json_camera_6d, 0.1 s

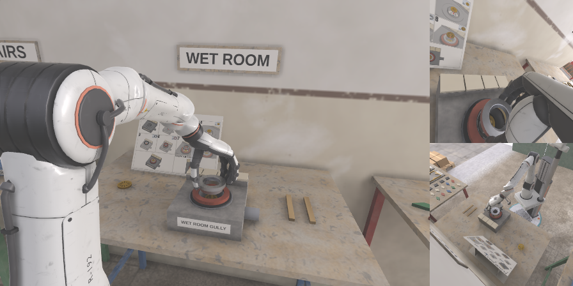R -14 125 834, -2 94 35, 82 -18 54, 88, tips 21 13 177, 30 122 178, 6 123 178, -17 117 173, -39 119 155. Base. Camera 548, 3 -94 -35
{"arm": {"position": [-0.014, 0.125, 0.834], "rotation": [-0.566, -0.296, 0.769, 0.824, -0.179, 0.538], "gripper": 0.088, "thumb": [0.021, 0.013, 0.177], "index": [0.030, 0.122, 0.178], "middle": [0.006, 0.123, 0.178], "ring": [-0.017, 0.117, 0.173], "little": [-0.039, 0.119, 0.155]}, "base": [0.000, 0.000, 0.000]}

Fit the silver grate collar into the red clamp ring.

{"arm": {"position": [-0.014, 0.137, 0.838], "rotation": [-0.566, -0.296, 0.770, 0.824, -0.180, 0.537], "gripper": 0.073, "thumb": [0.022, 0.034, 0.175], "index": [0.028, 0.109, 0.178], "middle": [0.006, 0.116, 0.177], "ring": [-0.018, 0.117, 0.173], "little": [-0.039, 0.119, 0.155]}, "base": [0.000, 0.000, 0.000]}
